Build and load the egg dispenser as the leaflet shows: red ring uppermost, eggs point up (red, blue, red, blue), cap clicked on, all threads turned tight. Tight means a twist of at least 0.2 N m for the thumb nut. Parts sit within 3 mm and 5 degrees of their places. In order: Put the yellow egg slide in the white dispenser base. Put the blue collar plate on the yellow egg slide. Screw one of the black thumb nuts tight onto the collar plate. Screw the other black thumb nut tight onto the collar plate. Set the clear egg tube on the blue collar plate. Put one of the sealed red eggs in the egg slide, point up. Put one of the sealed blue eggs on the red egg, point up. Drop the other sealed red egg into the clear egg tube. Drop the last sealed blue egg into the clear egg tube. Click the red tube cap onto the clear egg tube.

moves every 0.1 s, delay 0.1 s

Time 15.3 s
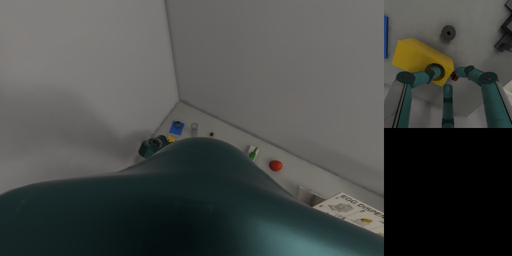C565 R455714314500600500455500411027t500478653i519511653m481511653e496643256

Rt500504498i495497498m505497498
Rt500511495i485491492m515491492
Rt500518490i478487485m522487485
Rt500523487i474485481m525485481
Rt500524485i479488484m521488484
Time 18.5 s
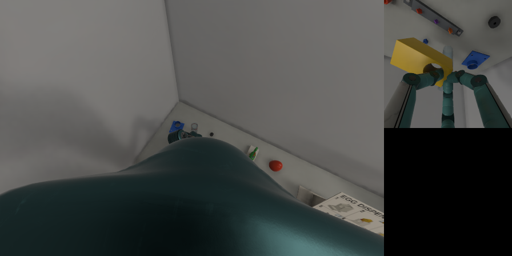C565 R509682324506585553420473553002t500484652i506503648m495503648e505643239

R549494495514544516500
R548495493514544516500
R546496490513543516500
R544496487513543517500
R543497483514543517500
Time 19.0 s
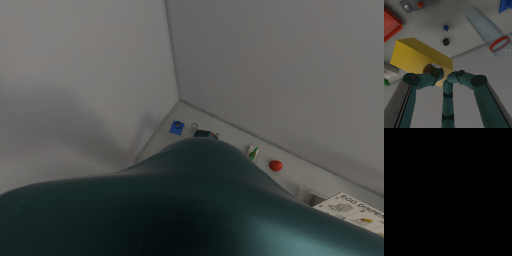C565 R535680321528575559490441580002t500484652i506503648m495503648e499643239

R541498480514544516500
R539498476514544516500
R537497473515543516500
R535497469515543516500
R534498466515544516500
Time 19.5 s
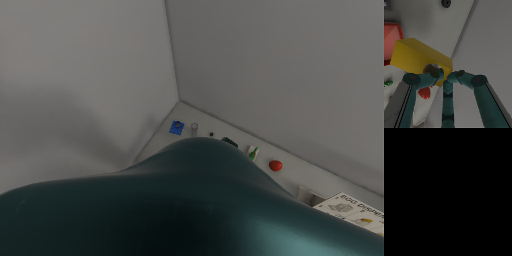C565 R556678308549573548562432539002t500484652i506503648m494503648e494643243

R532498463515544516500
R531497460515543515500
R529496457515543515500
R528497455515544516500
R526497453515544516500
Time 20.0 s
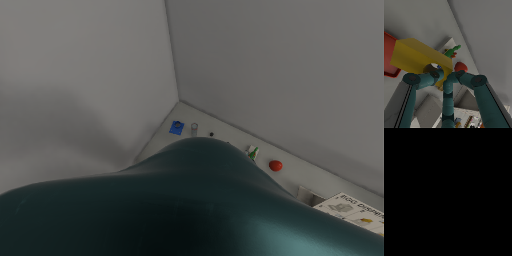C565 R572677287556579526581455462002t500484652i506503648m494503648e494643249

R526496451513543516500
R524496449512543517500
R523496448511543517500
R522496447510542518500
R521496447509541518500
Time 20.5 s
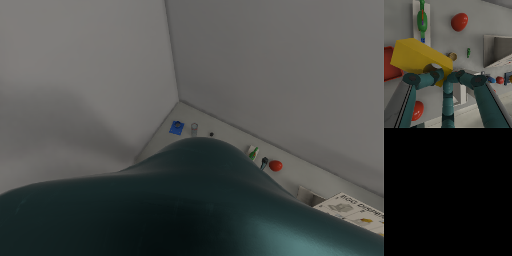C565 R585675260542591505534490407002t500484652i506503648m494503648e508644250

R520498446507541519500
R518499446506540520500
R514501448505537519500
R510504453503532517500
R506507467502522512500
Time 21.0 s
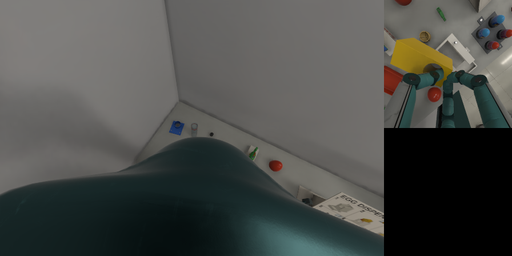C565 R593675232508600499466502406002t500484652i506503648m494503648e526640240

R502508480501512506500
R500505492
hold
hold
hold
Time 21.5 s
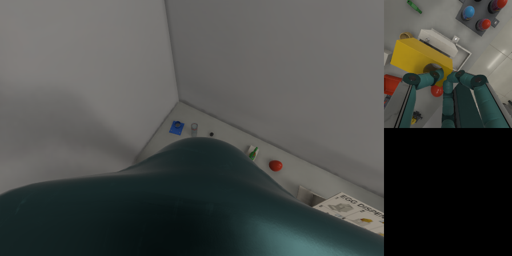C565 R594678225500600500452500412002t500484652i506503648m494503648e529639237

R500500500
R499502498502500501500
R497505494505501503500
R496509492506501504500
R497512493505501503500
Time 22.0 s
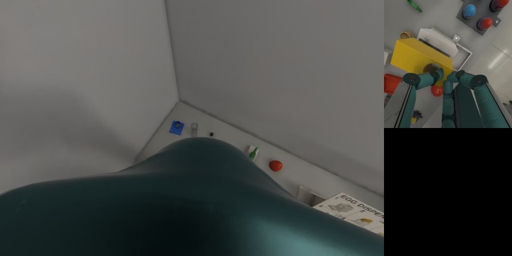C565 R593680223497600504451502413002t500484652i506503648m494503648e530638235

R499512496503500502500
R500509498501500501500
R501505499
R502502499
R501500499499500499500
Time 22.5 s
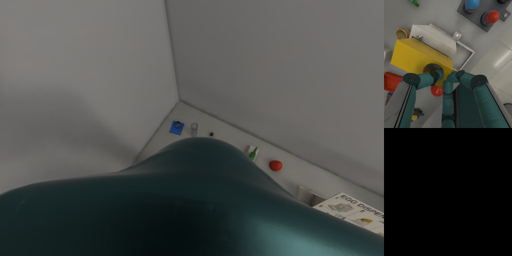C565 R593684222494600508451504413002t500484652i506503648m495503648e531637235

R499500500498500497500
R497503502497500495500
R496505502497500494500
R497505502498500495500
hold
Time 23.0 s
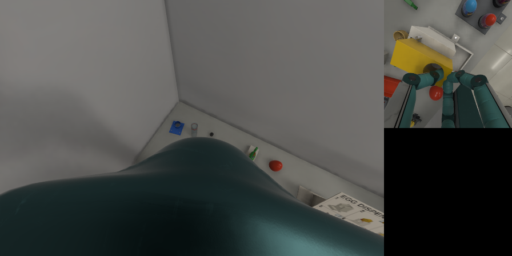C565 R592686222501600504451504413002t500484652i506503648m495503648e526639237

hold
hold
R500503500
R500506500
R499512500
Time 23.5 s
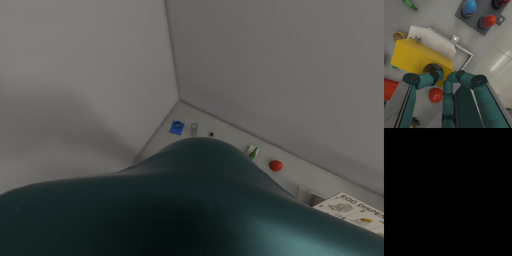C565 R592687222502600503451504413002t500484652i506503648m494503648e525640238

R500517500
R500520500
R500520501
R500514501
R501508502
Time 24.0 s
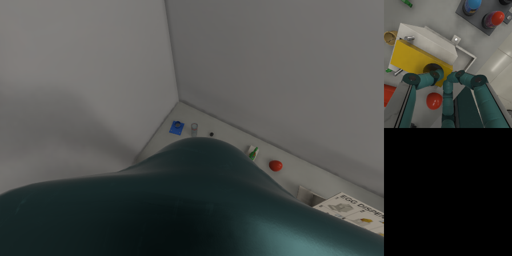C565 R592696222502600504451504413002t500484652i506503648m495503648e525640238

hold
hold
R500500501
hold
hold
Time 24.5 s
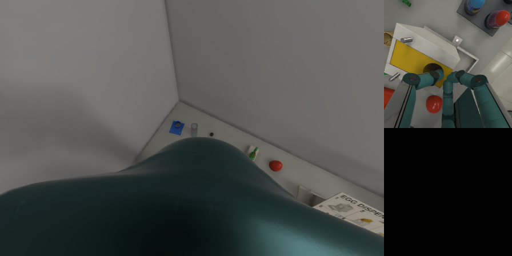C565 R593698223502600503451504413003t500484652i506503648m494503648e525640238

Rt500519490i484491488m516491488
Rt500507497i494497496m506497496
Rt500499500i501500500m499500500
R500500500t500499500
Rt500498500i501501500m499501500
Ri502501500m498501500
Rt500495500i507504501m493504501
Rt500494500i511506503m489506503
Rt500496500i510506503m490506503
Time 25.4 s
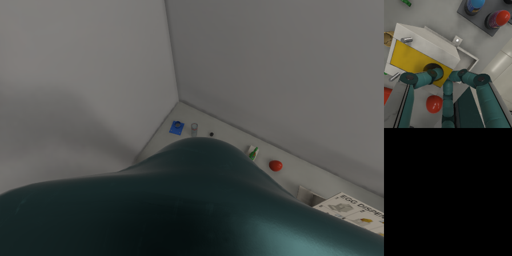C565 R592698223502600504451504413018t500477653i513508650m487507650e525640238

Rt500499500
Rt500501500i503502501
Rm498501501
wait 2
R500496500
R500492500
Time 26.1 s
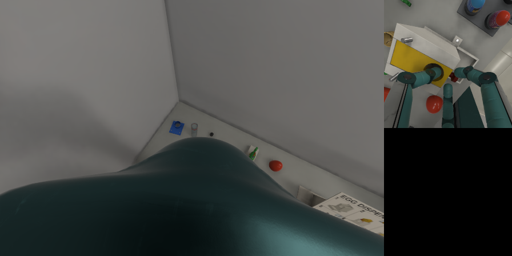C565 R592697223502600504451504413029t500477653i519511652m480511652e525640238

R500484500
R501477503500498500500t500497500i503502501m497502500
R508472516500490498500t500491500i508505501m492504500
R516472532501479496500t500486500i512507500m488507500
R523480546501470494500t500484500i515509500m485508500
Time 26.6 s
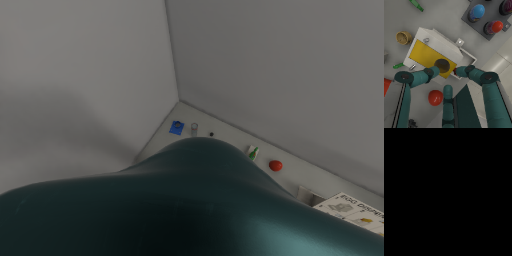C564 R596685230505600504465506407045t500468653i526515653m474515652e528639239

R527489553500466492500t500488500
R527496557499464490500
R526498558499463489500
R524501558498463489500
R522502558497462489500
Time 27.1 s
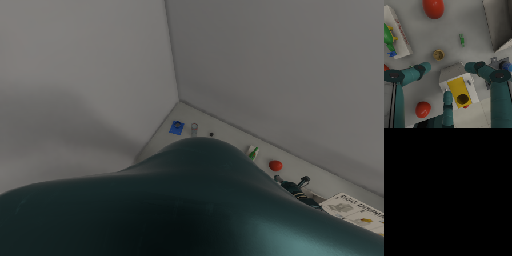C565 R610682259518598509530503405069t500456653i537521652m463521652e540635246

R519504560496460489500
R517504561495458489500
R513505562494456488500
R508506561493454488500
R500506560492452488500
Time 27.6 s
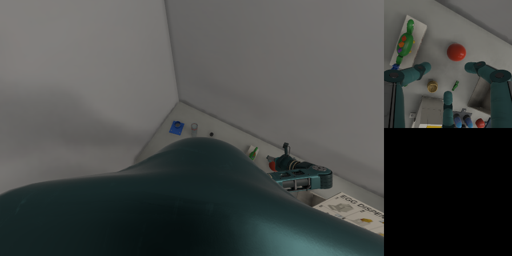C565 R618685291528595517587483453070t500456653i537521652m463522652e552627260

R494505559491451489500
R486505556491451489500
R480504553491451490500
R472504549491451490500
R466503546491451490500
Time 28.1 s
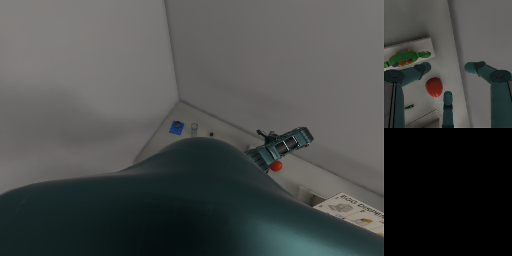C565 R610688320526593527584464540070t500456653i537521652m463522652e552622279

R459503543491450490500
R454501540491451491500
R450500537491452491500
R447500535492453491500
R445500532493454492500
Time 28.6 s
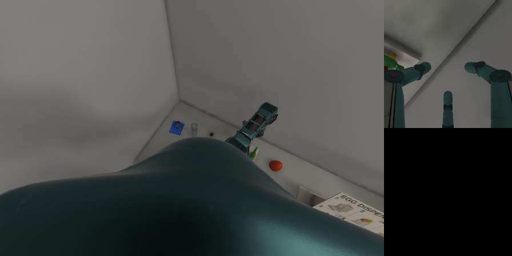C565 R585689341516594531514467593070t500456653i537521652m463522652e536627289

R444499530493455493500
R443499528493456493500
R442499526494457493500
R441499524495457493500
R441499524495457493500
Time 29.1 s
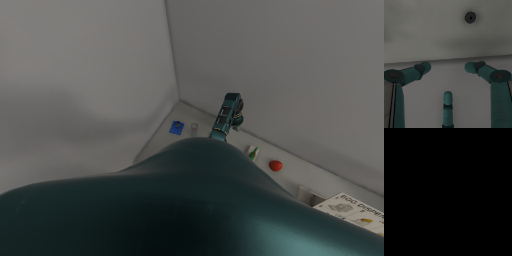C565 R555688355505596527438481576070t500456653i537521652m463522652e518632291

R441500522494457493500
R440501521494457494500
R440502520494457494500
R439502519495456494500
R439504517494455495500
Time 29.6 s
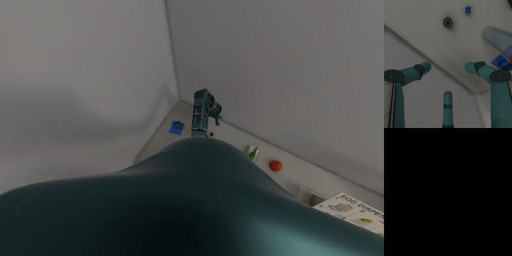C565 R523689366498598517401497510070t500456653i537521652m463522652e504633291

R439507514494454495500
R439510511494453496500
R438514507494452496500
R440518502495452497500
R443523496496453497500
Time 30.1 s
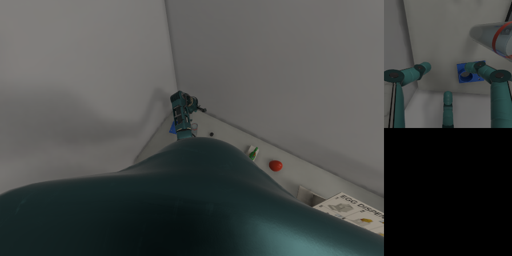C565 R491695370499600503428501430070t500456653i537521652m463522652e493633292

R450527488497458498500
R459529484499465499500
R473524486500479501500
R486517491500490501500
R495509496
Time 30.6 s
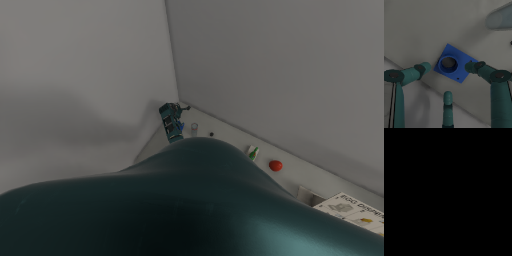C565 R473707364501600500473500404070t500456653i537521652m463522652e489635287

R499504498
hold
hold
R503505501500501501500
R504511502500502501500
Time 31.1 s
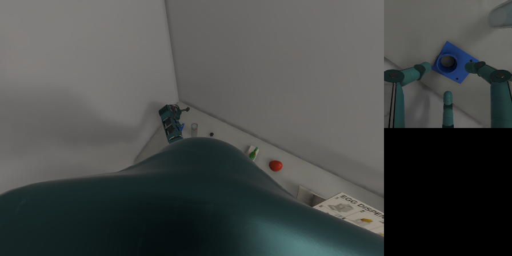C565 R473709364500600500473500404070t500456653i537521652m463522652e490635287

R504517502
R503521501t500503500i498499500m502499500
R502522500500501500500t500509500i493496500m507496500
R501518500t500512500i490494500m510494500
R500513500t500511500i490494500m510494500
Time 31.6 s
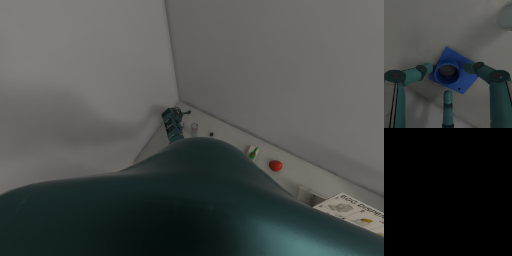C565 R474719364500600500471500404056t500464653i532518652m468518652e488632291

R500509500t500507498i491495498m508495498
Rt500515494i481489492m519489492
Rt500523489i471483484m528484485
R500502500t500521491i473484486m526485487
hold
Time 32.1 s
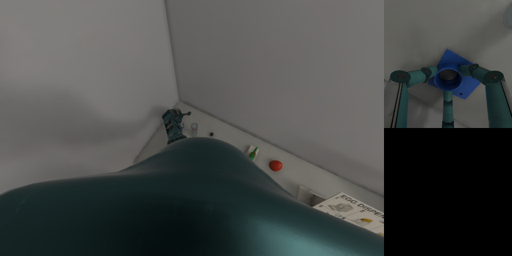C565 R474721364500600500471500404045t500470651i527516651m473516651e488631293

Rt500521491i473484486m527485486
Rt500522491i472484486m527484486
R500500500
R501493500
R500487500
R500489500
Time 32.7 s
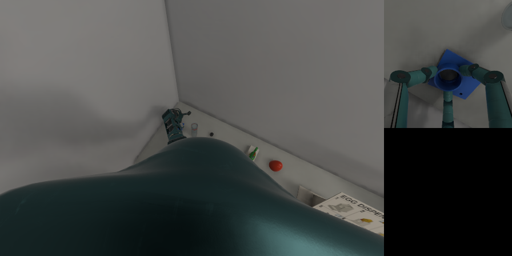C565 R474718364500600500471500404045t500470651i527516652m473516651e489632291

R500495499
hold
hold
hold
hold
R500497500
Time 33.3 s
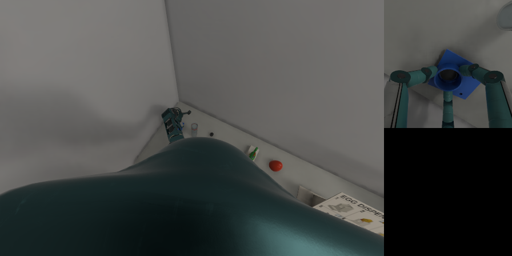C565 R474717364500600500471500404045t500470651i527516652m473516651e489633290

R500490500e500491500
R500483500e500482500
R500477500e500478500
R500476500e501479499
R500478500e500479500
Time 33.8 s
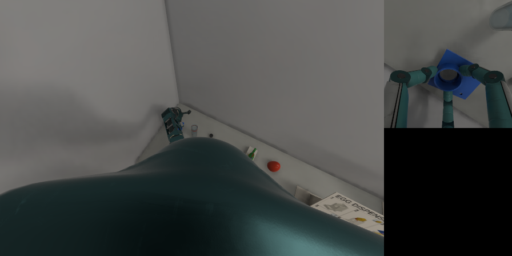C565 R474716364499600500471500404045t500470651i527516652m473516651e489633290

R500485500e500480502
Re500489502
R500499500
hold
hold
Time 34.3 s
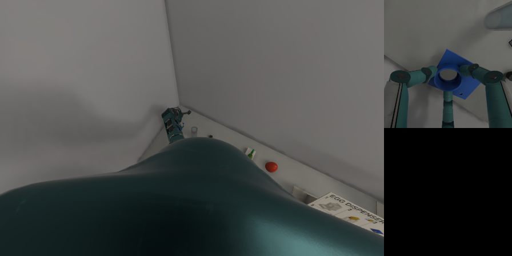C565 R474717364500600500471500404045t500470651i527516652m473516651e489633290

hold
R504495500500501500500
R510490501500504500500
R520480506501512501500
R530472512503521502500
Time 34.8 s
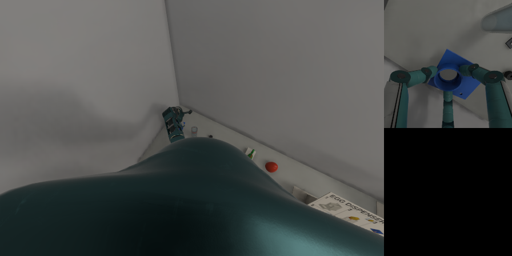C565 R477714365499600500466500406045t500470651i527516652m473516651e490634289

R541470515505528502500
R549473514507532502500
R554478509508535503500
R557483502509536504500
R559489493509536504500
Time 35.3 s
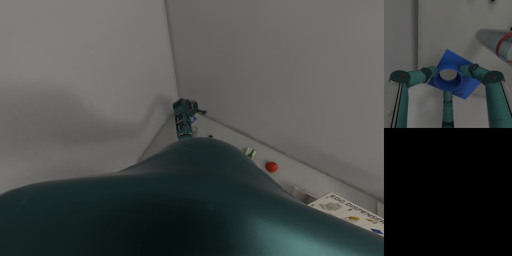C565 R503700371497599515418506443045t500470651i527516652m473516651e498635287

R558494485509536504500
R555497476508534505500
R552499469507532505500
R548500463505530505500
R544501459503527505500
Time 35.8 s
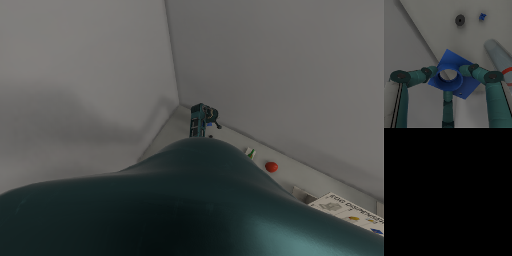C565 R532698358502596529400501501045t500470651i527516652m473516651e506640276

R540500455501525505500t500521492
R536500452500524505500
R533498449499523504500
R531498448498522504500
R529496448496521504500i473485486m527485487
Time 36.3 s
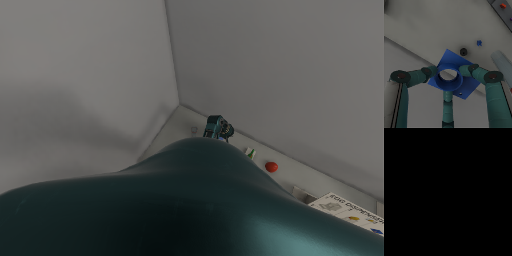C565 R551697333506596529410492543045t500470652i527516652m473516651e507643263

R529495447496521504500
R528495447495521503500
R527495446495521503500
R527493447495521503500
R528493447495522503500t500520492m526486487
